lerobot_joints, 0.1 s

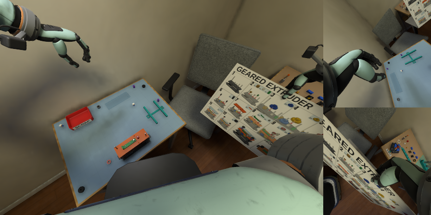R joints 117 134 -115 117 123 -105 92, 253 -519 342, -29 41 -87, 50 -71 -50, 0, tips 12 33 103, 17 43 104, 4 43 104. L joints 90 76 -65 113 119 -70 30, 465 158 437, 1 0 -100, -66 75 -1, 21, tips 13 -22 105, 20 -57 106, 5 -55 105. Torso joints 305. Base. Head -13 54. Camera 96 -17 679, 51 -13 -85, -22 -98 1
{"right_j1.pos": 116.9, "right_j2.pos": 134.1, "right_j3.pos": -114.7, "right_j4.pos": 117.0, "right_j5.pos": 123.4, "right_j6.pos": -104.7, "right_j7.pos": 91.5, "right_grip.pos": 0, "right_thumb_x.pos": 12.5, "right_thumb_y.pos": 33.4, "right_thumb_z.pos": 103.3, "right_index_x.pos": 17.5, "right_index_y.pos": 42.6, "right_index_z.pos": 104.5, "right_middle_x.pos": 3.6, "right_middle_y.pos": 42.8, "right_middle_z.pos": 103.6, "left_j1.pos": 89.8, "left_j2.pos": 76.4, "left_j3.pos": -64.7, "left_j4.pos": 112.7, "left_j5.pos": 119.5, "left_j6.pos": -70.3, "left_j7.pos": 29.8, "left_grip.pos": 26, "left_thumb_x.pos": 12.6, "left_thumb_y.pos": -22.1, "left_thumb_z.pos": 104.7, "left_index_x.pos": 19.9, "left_index_y.pos": -57.0, "left_index_z.pos": 105.5, "left_middle_x.pos": 4.9, "left_middle_y.pos": -54.9, "left_middle_z.pos": 104.7, "t1.pos": 304.6, "forward.pos": 0.0, "left.pos": 0.0, "turn_left.pos": 0.0, "pan.pos": -12.7, "tilt.pos": 54.4}

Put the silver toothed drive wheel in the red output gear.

{"right_j1.pos": 116.8, "right_j2.pos": 134.0, "right_j3.pos": -114.6, "right_j4.pos": 116.9, "right_j5.pos": 123.6, "right_j6.pos": -104.9, "right_j7.pos": 91.6, "right_grip.pos": 0, "right_thumb_x.pos": 18.2, "right_thumb_y.pos": 69.3, "right_thumb_z.pos": 79.3, "right_index_x.pos": 15.2, "right_index_y.pos": 18.6, "right_index_z.pos": 88.6, "right_middle_x.pos": 4.0, "right_middle_y.pos": 30.2, "right_middle_z.pos": 95.7, "left_j1.pos": 89.8, "left_j2.pos": 76.5, "left_j3.pos": -64.7, "left_j4.pos": 112.7, "left_j5.pos": 119.5, "left_j6.pos": -70.3, "left_j7.pos": 29.8, "left_grip.pos": 56, "left_thumb_x.pos": 12.6, "left_thumb_y.pos": 3.9, "left_thumb_z.pos": 104.8, "left_index_x.pos": 15.4, "left_index_y.pos": -83.6, "left_index_z.pos": 105.7, "left_middle_x.pos": 4.3, "left_middle_y.pos": -36.8, "left_middle_z.pos": 76.3, "t1.pos": 304.7, "forward.pos": 0.0, "left.pos": 0.0, "turn_left.pos": 0.0, "pan.pos": -12.7, "tilt.pos": 54.3}
